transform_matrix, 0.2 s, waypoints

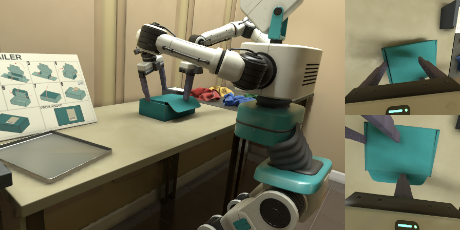R 448 4 100, 10 2 -99, 1 -100 -2, 0. L 558 96 110, 1 -34 -94, 7 -94 34, 113. Base. Camera -286 968 334, 62 -74 -26, -75 -66 8
right matrix: 0.994 0.013 0.104 0.448 0.011 -1.000 0.023 0.004 0.105 -0.021 -0.994 0.100; gripper: 0.000
left matrix: 0.997 0.071 0.012 0.558 0.071 -0.936 -0.344 0.096 -0.013 0.344 -0.939 0.110; gripper: 0.113
base: 0.000 0.000 0.000

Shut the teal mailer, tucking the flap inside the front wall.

right matrix: 0.955 0.086 0.284 0.414 0.052 -0.991 0.125 0.016 0.292 -0.104 -0.951 0.094
left matrix: 0.994 0.108 0.012 0.559 0.105 -0.920 -0.377 0.097 -0.030 0.376 -0.926 0.093; gripper: 0.114
